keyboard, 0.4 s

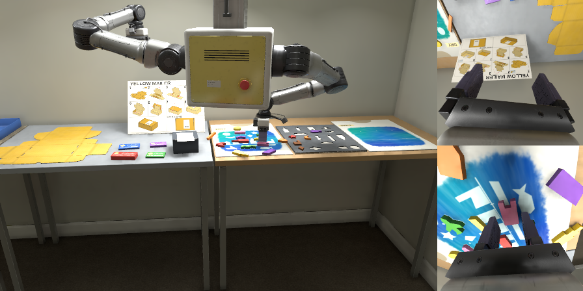R 212 564 1561, 0 100 0, -14 0 -99, 42. L -398 166 1734, 0 100 0, -98 0 18, 94. Base. Camera 613, 0 36 93, 100 1 0

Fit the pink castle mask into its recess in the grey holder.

R> f7
